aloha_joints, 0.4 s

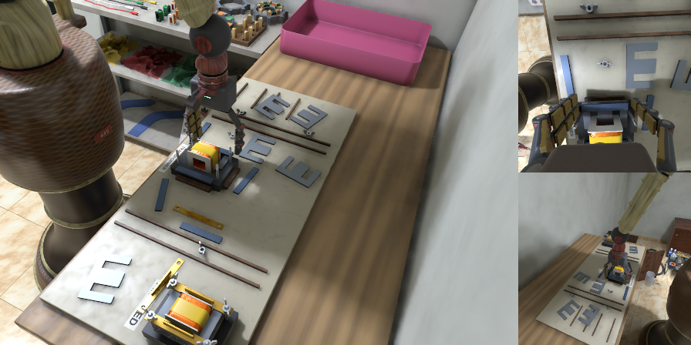R joints -8 17 39 101 0 23 -82, 510 66 59, 1 0 -100, 100 0 1, 106. Torso joints 260. Base. Camera 875 -547 692, -26 64 -72, 91 41 4
[-0.134, 0.288, 0.676, 1.757, 0.003, 0.408, -1.436, 0.80, 0.260, 0.000, 0.000, 0.000]

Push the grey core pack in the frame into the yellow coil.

[-0.161, 0.293, 0.686, 1.760, 0.002, 0.390, -1.408, 0.80, 0.260, 0.000, 0.000, 0.000]
